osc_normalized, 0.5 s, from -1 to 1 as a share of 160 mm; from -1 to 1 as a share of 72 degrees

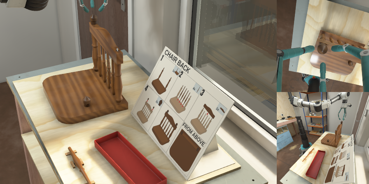R 619 -555 340, -1 0 -100, -89 -46 0, 47, tips 0 -30 200, 26 15 199, -26 15 199. Base. Camera -964 -1198 1018, 81 23 -54, 27 -96 0

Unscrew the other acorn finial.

[0.007, 0.009, -0.146, 0.004, -0.004, -0.001, 0.52, 0.000, 0.011, 0.003, -0.007, -0.007, 0.002, 0.007, -0.007, 0.002, 0.000, 0.000, 0.000]
